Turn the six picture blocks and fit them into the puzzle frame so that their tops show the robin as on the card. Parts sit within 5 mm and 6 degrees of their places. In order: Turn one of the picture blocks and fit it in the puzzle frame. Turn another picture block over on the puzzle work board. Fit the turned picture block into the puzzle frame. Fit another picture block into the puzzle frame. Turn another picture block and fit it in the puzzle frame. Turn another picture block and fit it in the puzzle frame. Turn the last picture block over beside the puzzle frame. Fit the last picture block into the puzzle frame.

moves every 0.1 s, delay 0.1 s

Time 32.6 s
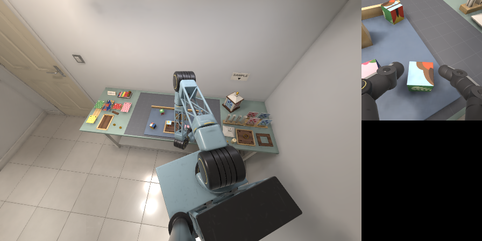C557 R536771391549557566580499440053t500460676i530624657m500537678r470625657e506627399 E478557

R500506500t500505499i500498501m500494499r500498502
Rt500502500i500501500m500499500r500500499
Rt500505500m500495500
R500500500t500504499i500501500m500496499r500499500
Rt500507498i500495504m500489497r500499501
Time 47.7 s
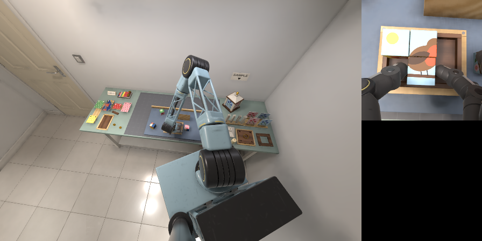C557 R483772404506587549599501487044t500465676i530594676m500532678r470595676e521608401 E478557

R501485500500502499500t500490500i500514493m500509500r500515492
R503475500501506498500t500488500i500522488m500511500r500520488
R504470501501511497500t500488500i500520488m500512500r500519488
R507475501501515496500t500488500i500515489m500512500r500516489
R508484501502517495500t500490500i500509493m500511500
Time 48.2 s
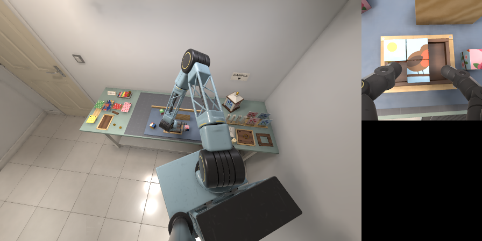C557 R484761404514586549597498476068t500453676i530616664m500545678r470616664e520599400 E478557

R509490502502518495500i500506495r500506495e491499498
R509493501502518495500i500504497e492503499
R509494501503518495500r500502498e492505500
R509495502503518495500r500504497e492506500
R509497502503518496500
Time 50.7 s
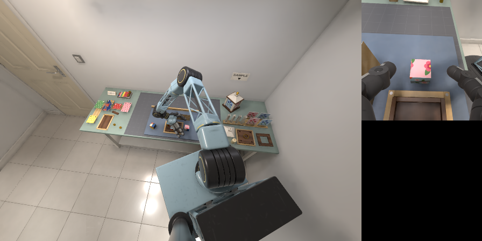C557 R509762407581557489487500401085t500445676i530623659m500553678r470625657e514625401 E478557

hold
hold
hold
R502506500t500504500i500502498m500496500
R502512500t500507500m500493500
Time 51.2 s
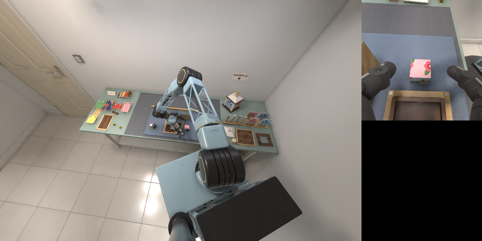C557 R509763407581557489487500401085t500445676i530623659m500553678r470625657e514625401 E478557

R502518500501499500500t500510500m500490500
R502521500t500512500m500489500
R502519500t500512500m500488500
R501516500t500512500m500488500
R501511500t500512500m500488500
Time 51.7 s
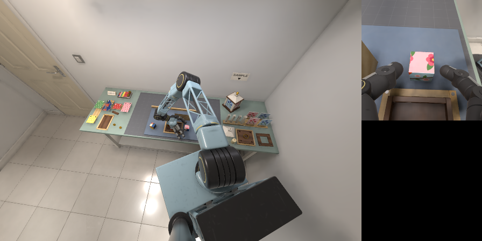C557 R510772407581557490487501401057t500458676i530622659m500539678r470625657e512632400 E478557

R500506500t500502500m500497500
Rt500506499i500500499m500491498r500496504
Rt500510497i500496503m500486496r500493506
Rt500513497i500493506m500482495r500493506
Ri500493505r500492506
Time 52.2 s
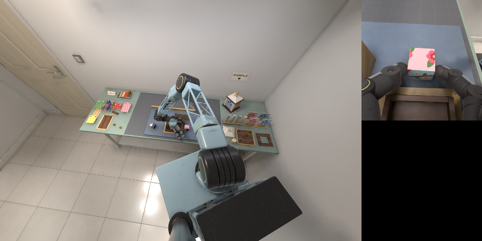C557 R510775407581557490488501401040t500466675i530617664m500530677r470620661e512635400 E478557

R500499499i500495504r500492506
R500493499500500501500t500511497i500496503m500483495r500492506
R500485500500499502500i500494504r500492505
R501478500500497507500i500497502r500492505
R500474499501495512500r500493504
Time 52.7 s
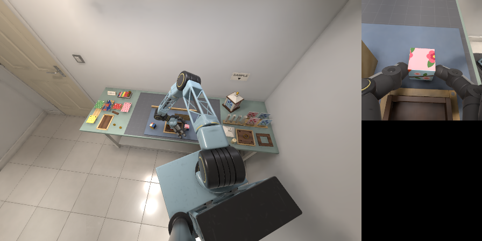C557 R510771407580560492489501401039t500467675i530608670m500530677r470608670e513631400 E478557

R501478498501493515500i500499501r500492504e531456504
R500484498501492516500e535464503
R500489498500491516500r500494503
R500491499501490516500i500501499r500494503
R500494498501490516500
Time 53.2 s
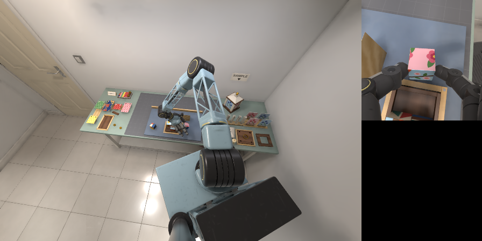C557 R510763406561579503504501400039t500467675i530607671m500530677r470599674e529612402 E478557

R500493499501490516500
R500495499501489515500i500497502
R500495499501489515500
R500496498501488515500
R500496499501488515500
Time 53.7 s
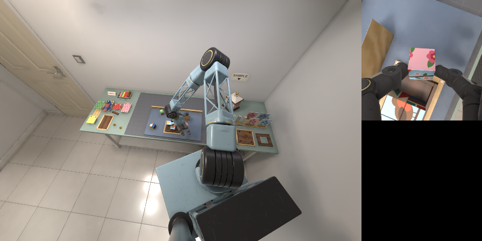C557 R509760406535593515522507403039t500467675i530605672m500530677r470595676e545599401 E478557

R500496499501487514500i500501499
R500496499501487513500e540494491
R500497499501486513500e542497490
R500498500501486513500i500498501
R499498500501485513500i500496502
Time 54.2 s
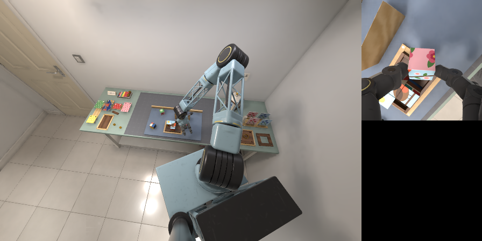C557 R508757406506597522543517411039t500467675i530605672m500530677r470595676e565593397 E478557

R499499499501485512500
R499498500500485511500
R499498501500484510500i500497502
R499499501499483510500
R498500501498483509500
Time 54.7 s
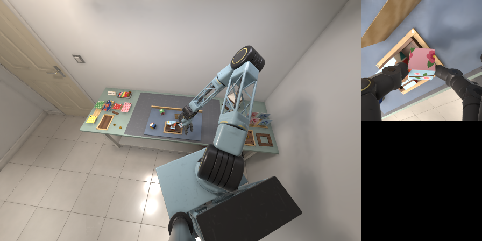C557 R506757405481596520562528426039t500467675i530601674m500530677r470595676e581593392 E478557

R498500501497483508500i500500499
R497500501497483507500
R496500501496483506500
R497500501494483505500i500496501
R496501502493483504500
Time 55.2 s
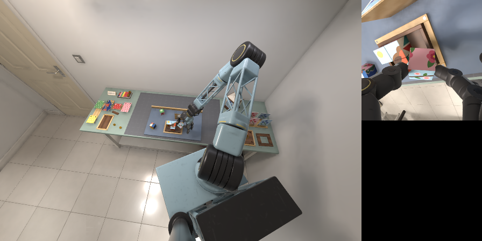C557 R504757405464593506578534447039t500467675i530600674m500530677r470595676e579588391 E478557

R496501503493483503500
R496502502491484503500
R496502502490484502500
R496503502490484501500
R496503502489485501500
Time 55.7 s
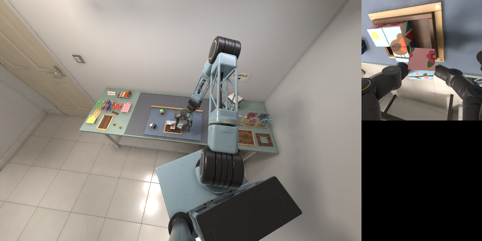C557 R502757405461590480589532468039t500467675i530595675m500530677r470595676e551582396 E478557

R496505502488485502500
R496506502488485502500
R497509501488487501500
R497511501489489501500
R498512500493492501500
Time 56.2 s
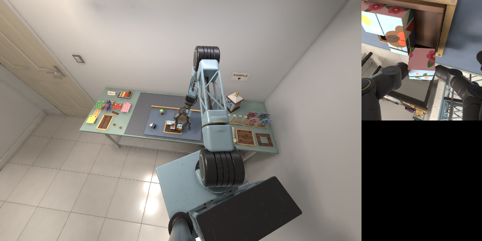C557 R501761406467581452594529485039t500467675i530595675m500530677r470595676e533593399 E478557

R499512501496496500500
R500507500
hold
hold
hold
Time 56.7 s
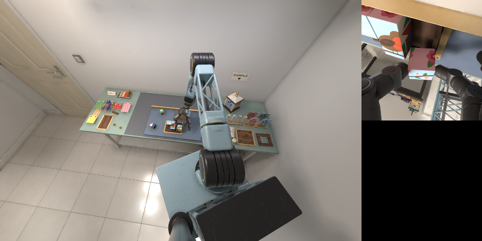C557 R501765406470578446595529489039t500467675i530595675m500530677r470595676e529602401 E478557

R497500503501500501500
R495501506
R496502507
R497503505501501500500
R498506502
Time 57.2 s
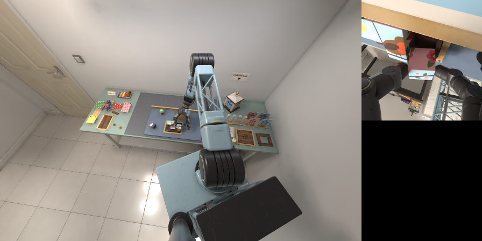C557 R499765408469579446595530489039t500467675i530595675m500530677r470595676e528603401 E478557

R499509499
R500508498500500501500
R500504499
hold
hold
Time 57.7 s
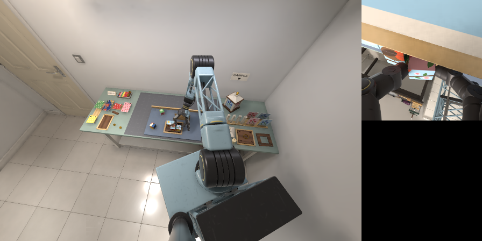C557 R499768408468579447594531488039t500467675i530595675m500530677r470595676e529606402 E478557

hold
R500501500t500506499m500491498
Rt500501500m500499500
Rt500499500m500501500
hold
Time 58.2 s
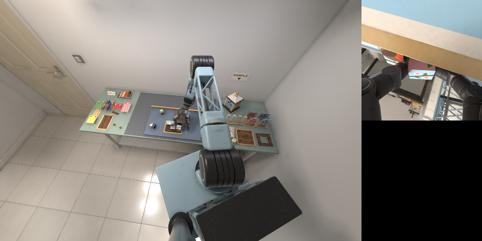C557 R499769408468579447594531488041t500466676i530595675m500531678r470595676e529606402 E478557

Rt500499500m500500499
R500499500t500498500i500502499m500501500r500502499
R500492500t500495500i500504498m500505500r500504498
R498484500500499499500t500490500i500516492m500510500r500516491
R491476500501495495500t500488500i500520489m500512500r500517490
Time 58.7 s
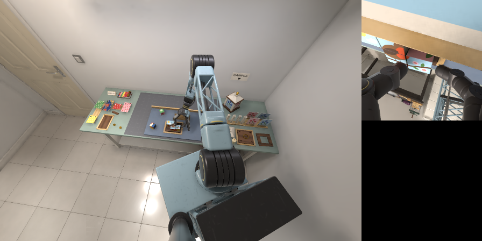C557 R499766408468579447595531488048t500463676i530598674m500534677r470597675e529605401 E478557

R483472501501491491500t500488500i500516490m500512500r500516490
R476477502501488488500t500488500i500514490m500512500r500515489
R474485502501486487500t500490500i500510492m500510500r500512491
R472491503501485487500r500509493
R470493503500484488500
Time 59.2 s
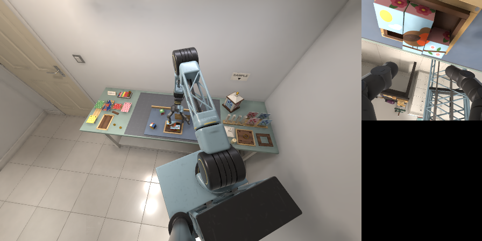C557 R489756409493584445599513507081t500447676i530623659m500552678r470622660e507594395 E478557

R469496502500483489500i500503497
R469497503499483489500
R467498503499483489500m500500501
R465499503498483490500i500504496
R463499503498483492500
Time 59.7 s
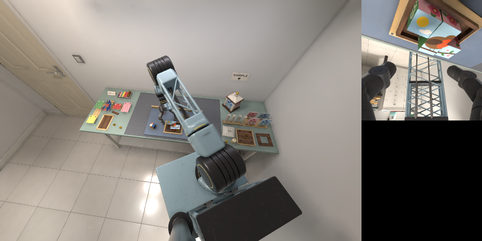C557 R473753410526581448593494537085t500445676i530622660m500554678r470625657e478600385 E478557

R462501503497482494500
R460502504497481496500i500504496
R458503504497481497500
R456503504497482499500
R456505503497482502500
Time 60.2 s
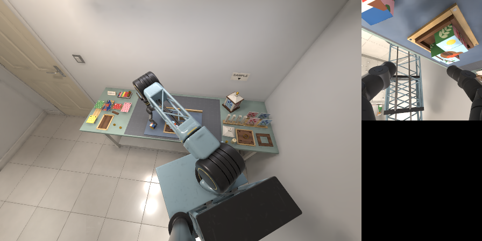C557 R452754413549575456574489566085t500445676i530622659m500553678r470624657e460615375 E478557

R457506503498482505500
R459508503499483507500
R463511504500485508500
R468515503500487509500
R480516502500492506500
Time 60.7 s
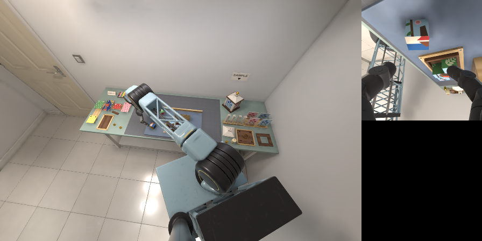C557 R431758415553579470551498586085t500445676i530622659m500553678r470624657e451627367 E478557

R491515501500496503500
R498509501501499502500
hold
hold
hold
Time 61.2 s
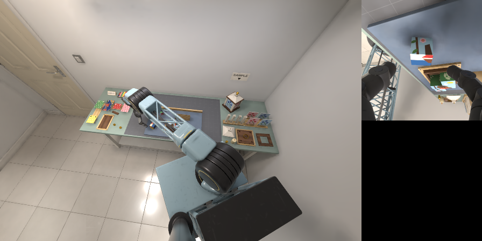C557 R426763416551582474546500589085t500445676i530622659m500553678r470624657e450632366 E478557

R502507500t500502500i500503497m500499500
R503513499t500505500m500495500
R504519498t500509500m500492500
R502521499t500511500i500503497m500489500
R502521499t500512500m500488500
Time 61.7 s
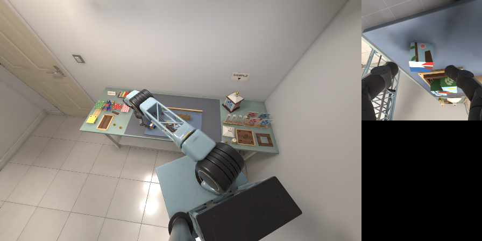C557 R428769415551582473547500588075t500450676i530621660m500548678r470624657e450636366 E478557

R502517500t500512500m500488500
R501511500t500512500m500488500
R500506500t500507500m500493500
Rt500504499i500503497m500494498r500499500
Rt500501500i500504496m500498500r500500499
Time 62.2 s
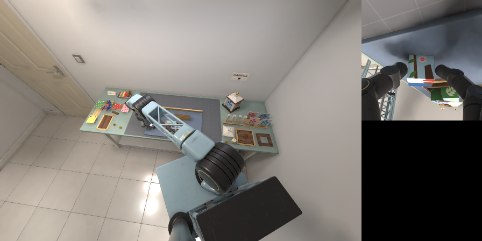C557 R428776415551582473547500588045t500464676i530620661m500533678r470624657e451645365 E478557

Rt500504500m500496500r500501499
Ri500504496m500495499r500501500
R501499500t500508498i500501499m500488497r500496503
R501493500t500511497i500497502m500482494r500493506
R501485500500500501500i500494504r500489509
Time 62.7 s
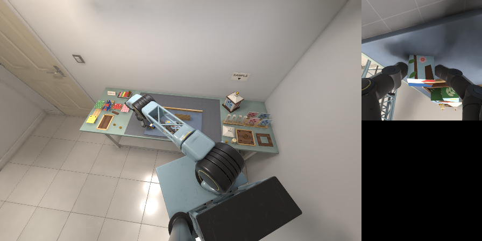C557 R428776415551582473547500588040t500466676i530618663m500530678r470621660e451645365 E478557

R503479499500499504500t500512497i500494504m500482495r500492506e501460508
R507476497501499506500i500497502r500495504
R510476497502498509500i500499500r500497502
R513480496503497511500
R515485495504496513500
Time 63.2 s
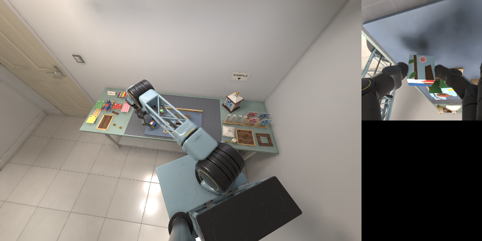C557 R431765414542588477544503590039t500467676i530604672m500530678r470608670e452622368 E478557

R516488494505496515500r500498501
R518489494505496516500
R519491493505495517500r500497502
R519493494506495517500r500496502
R519494494506495516500
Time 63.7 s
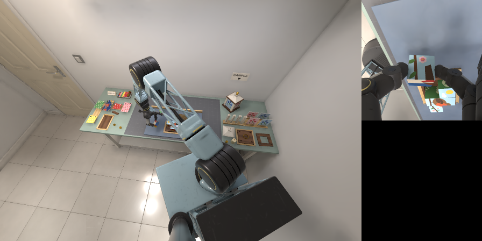C557 R440760411517598488535506594039t500467676i530602674m500530678r470606671e462593373 E478557

R518495494506495516500
R519496494507495516500i500506496r500497501
R520497494507495516500r500496502
R519497494507494516500
R518498494508495516500r500496502
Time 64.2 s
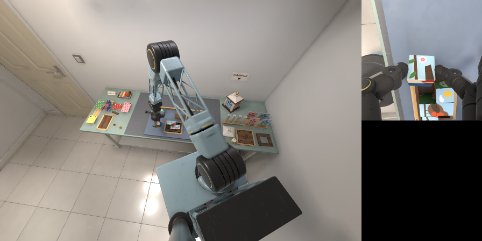C557 R449758408488599501524502597039t500467676i530603673m500530678r470600674e483579381 E478557

R519499494508495516500
R519500494508495516500
R519501495508495516500
R519502494509495516500r500498500
R518502494509495516500e563525517
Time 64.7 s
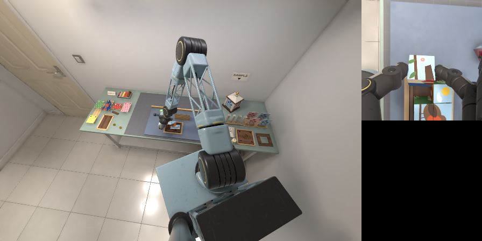C557 R458757405461591514515492599039t500467676i530603673m500530678r470597676e513581393 E478557

R518503494509495515500e563530514
R519504494510496515500e566535512
R519505494510496516500e566541509
R519507494510496516500e564545505
R518509494510496515500e561548501
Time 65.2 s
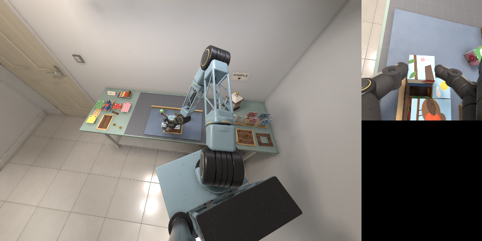C557 R466757402436573525511477597039t500467676i530603673m500530678r470595676e544595400 E478557

R517512495510497514500
R515514496509497513500
R511515496507498509500
R506514497
R501510499501500501500
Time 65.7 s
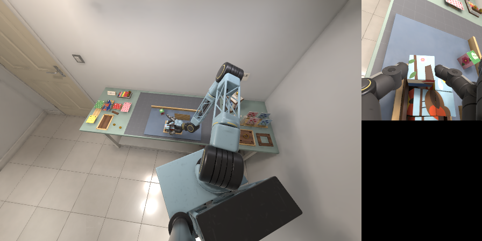C557 R473762399422554531512464593039t500467676i530603673m500530678r470595676e569617399 E478557

hold
hold
hold
R501499503499500498500
R502500506499500495500
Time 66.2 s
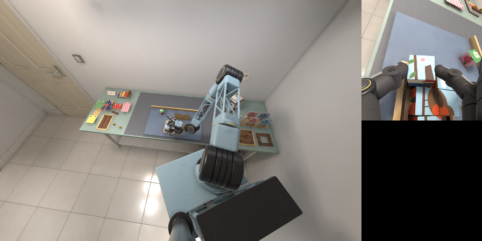C557 R473764400422554531512464592039t500467676i530603673m500530678r470595676e570621399 E478557

R502500506499500494500
R502502504499500495500
R502505503
R501508501
R500510500500500502500
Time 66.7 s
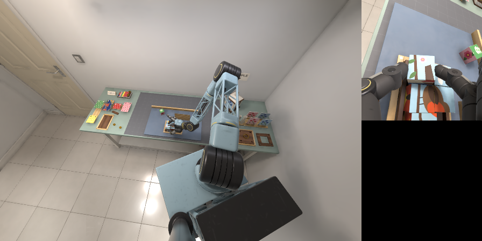C557 R475766402426560530510465593039t500467676i530603673m500530678r470595676e565616400 E478557

R500509500501500505500
R501506500
R501503500500500503500
R500502500
R500501499
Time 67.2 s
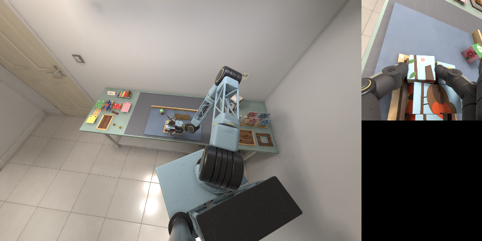C557 R475769402422555531511465593039t500467676i530603673m500530678r470595676e569623399 E478557

hold
hold
Rt500509498i500504498m500486497
R500501500t500503499i500501499m500495499
Rt500499500i500499500m500500499
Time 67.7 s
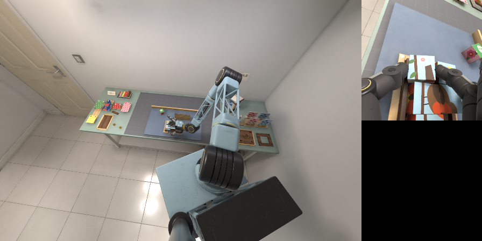C557 R475769402422555531512465593040t500467676i530604673m500530678r470595676e570624399 E478557

Ri500499501m500500499
Rt500499500i500496502m500500499
R500498499t500499500i500497502m500501500
R500492500t500497500i500501500m500503500r500504498
R499484501500502499500t500492500i500510494m500507500r500512494
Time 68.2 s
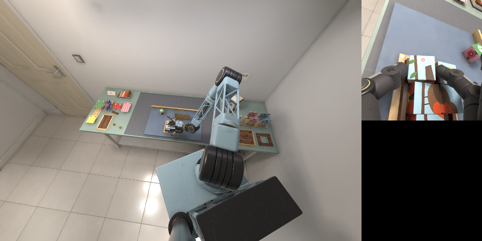C557 R475769402422555531512465593044t500465676i530601674m500533678r470595676e570624399 E478557

R497478504499506496500t500489500i500516489m500510500r500520489
R495475506497510493500t500488500i500511492m500511500r500517490
R493480507497514492500t500488500i500514489m500511500r500514490
R493486508497517492500t500488500i500509492m500511500r500511491
R492491508497518492500i500509493m500509500r500509493
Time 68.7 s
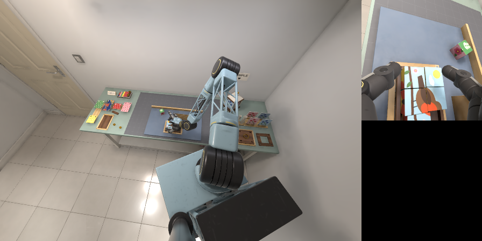C557 R473759405434563540524467591071t500452676i530617664m500546678r470617663e562610400 E478557

R492492509498518492500i500505495
R492494509498518493500r500503498
R492495510498519494500i500502498
R492496510499519495500
R492496510500520495500
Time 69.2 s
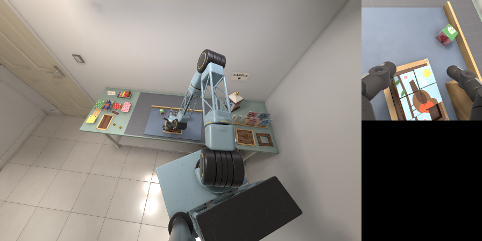C557 R469755410458572555549467581085t500445676i530624657m500553678r470625657e540601401 E478557

R492497510500520496500
R491497511501520497500
R491498511501520497500
R491498511502520498500
R491499511502520499500
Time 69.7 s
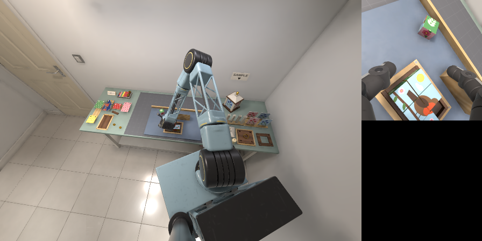C557 R465754416484573566572464559085t500445676i530624657m500553678r470625657e523599400 E478557

R491499512502520500500
R491499513503520501500
R490499512504519502500
R491499512504519502500
R491499513503519502500e489516500
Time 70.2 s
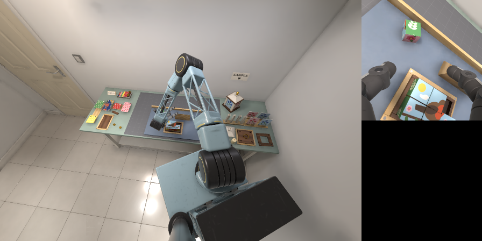C557 R461753422507570571589463527085t500445676i530624657m500553678r470625657e512605399 E478557

R491500513504519503500
R492500513504519504500
R491500513504518504500
R491500513504518504500
R491501513505518505500
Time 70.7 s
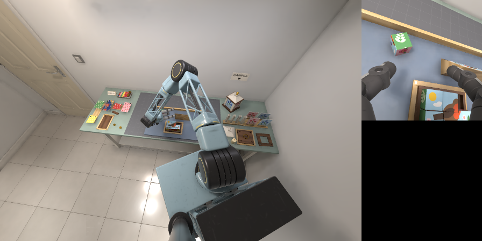C557 R457753429528567569595469492085t500445676i530624657m500553678r470625657e506614399 E478557

R491500514505518505500
R491500514504518506500
R491501513504518506500
R492501514504518506500
R491502513504518506500e495519498
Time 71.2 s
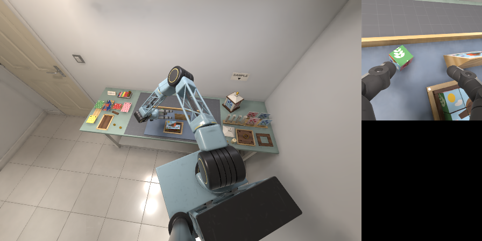C557 R453754436544565562588480458085t500445676i530624657m500553678r470625657e501622398 E478557

R491501514504518506500
R492503514504517506500
R492503514504517505500
R491504513503518505500
R491504514503518506500
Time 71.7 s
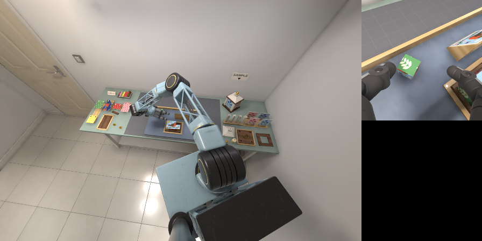C557 R449755444556567549571492430085t500445676i530624657m500553678r470625657e497632396 E478557

R492505514502518506500
R493507513502517505500
R493509512502515504500
R495512508501510502500
R498512504500505501500
